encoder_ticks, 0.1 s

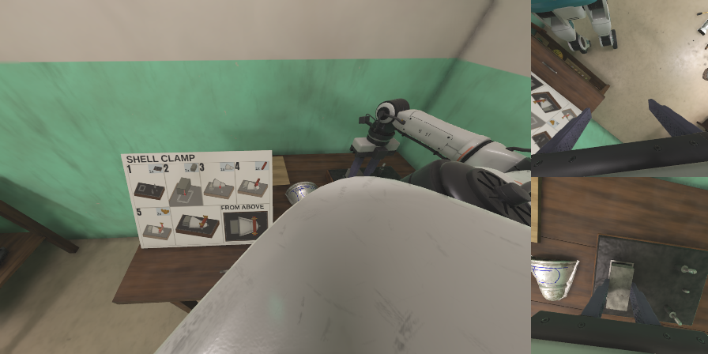R joints 110 128 -106 97 -102 92 18, 141 -660 90, 0 0 -100, -73 -69 0, 44. L joints 116 40 -97 95 -70 98 -124, 460 190 307, 0 0 -100, 0 100 0, 128. Torso joints 387. Base. Head -52 44. Camera 121 -65 560, 44 -57 -70, -79 -62 0
3305,3505,839,3156,885,3090,2249,44,3363,2501,947,3130,1256,3162,633,128,387,0,0,2048,1457,2549

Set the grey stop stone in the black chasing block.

3305,3504,834,3157,884,3085,2251,34,3363,2502,947,3131,1256,3162,633,128,387,0,0,2048,1457,2549
